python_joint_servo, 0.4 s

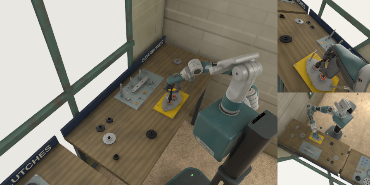R joints 60 60 -61 128 74 -60 24, 433 -65 119, -9 16 -98, 72 69 5, 2, tips 18 34 106, 19 57 108, 6 45 62, -10 43 56, -22 41 51. Torso joints 649. Base. Camera -183 626 1091, 55 -40 -73, -59 -81 0
arm.servo_j([1.052, 1.045, -1.064, 2.241, 1.297, -1.055, 0.424])
arm.gripper.move(0.002)
arm.move_thumb(0.018, 0.034, 0.106)
arm.move_index(0.019, 0.057, 0.108)
arm.move_middle(0.006, 0.045, 0.062)
arm.move_ring(-0.010, 0.043, 0.056)
arm.move_little(-0.022, 0.041, 0.051)
torso.move(0.649)
base.move(0.000, 0.000, 0.000)

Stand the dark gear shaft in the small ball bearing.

arm.servo_j([1.034, 1.032, -1.084, 2.243, 1.233, -1.050, 0.429])
arm.gripper.move(0.000)
arm.move_thumb(0.019, 0.040, 0.104)
arm.move_index(0.020, 0.051, 0.105)
arm.move_ring(-0.010, 0.043, 0.055)
arm.move_little(-0.021, 0.041, 0.051)
